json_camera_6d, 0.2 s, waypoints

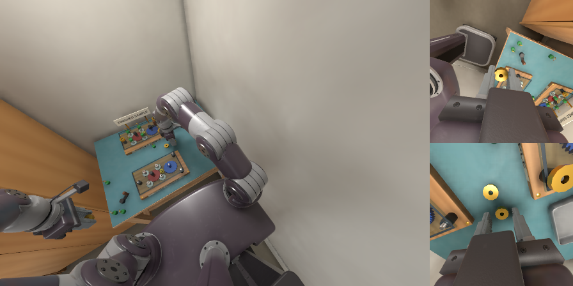R -254 -16 871, 0 52 85, -32 -81 50, 44. L -409 244 459, 0 52 85, -68 -63 38, 27. Base. Camera 766, 0 -52 -85
{"right": {"position": [-0.254, -0.016, 0.871], "rotation": [-0.947, 0.275, -0.164, -0.320, -0.807, 0.497], "gripper": 0.044}, "left": {"position": [-0.409, 0.244, 0.459], "rotation": [-0.734, 0.578, -0.356, -0.679, -0.625, 0.384], "gripper": 0.027}, "base": [0.000, 0.000, 0.000]}

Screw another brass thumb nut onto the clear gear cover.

{"right": {"position": [-0.253, -0.007, 0.884], "rotation": [-0.950, 0.264, -0.166, -0.312, -0.810, 0.496], "gripper": 0.044}, "left": {"position": [-0.409, 0.244, 0.459], "rotation": [-0.734, 0.578, -0.356, -0.679, -0.625, 0.384], "gripper": 0.017}, "base": [0.000, 0.000, 0.000]}
